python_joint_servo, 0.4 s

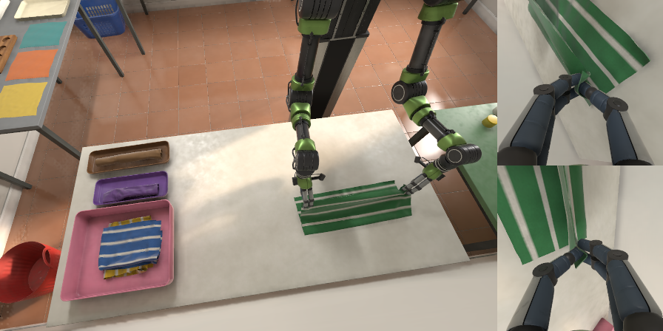R joints 12 6 99 4 -102 -13, 593 -290 93, 69 7 -72, 73 -1 69, 0, tips 0 -3 146, 12 5 147, -12 6 147. L joints 4 15 86 6 -104 -60, 599 156 93, 32 -62 -72, -44 57 -69, 0, tips 0 3 145, 12 -4 148, -12 -5 148. Torso joints 682. Base. Camera 844 -563 1057, -44 6 -90, 16 99 -1
right.servo_j([0.205, 0.102, 1.726, 0.070, -1.777, -0.227])
right.gripper.move(0.000)
right.move_thumb(0.000, -0.003, 0.146)
right.move_index(0.012, 0.005, 0.147)
right.move_middle(-0.012, 0.006, 0.147)
left.servo_j([0.071, 0.265, 1.506, 0.109, -1.813, -1.050])
left.gripper.move(0.000)
left.move_thumb(0.000, 0.003, 0.145)
left.move_index(0.012, -0.004, 0.148)
left.move_middle(-0.012, -0.005, 0.148)
torso.move(0.682)
base.move(0.000, 0.000, 0.000)

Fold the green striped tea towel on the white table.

right.servo_j([0.218, 0.042, 1.727, 0.064, -1.742, -0.244])
right.move_thumb(0.000, 0.016, 0.135)
right.move_index(0.012, -0.011, 0.139)
right.move_middle(-0.012, -0.010, 0.140)
left.servo_j([0.061, 0.204, 1.526, 0.063, -1.766, -1.103])
left.move_thumb(0.000, -0.014, 0.136)
left.move_index(0.012, 0.012, 0.140)
left.move_middle(-0.012, 0.011, 0.140)
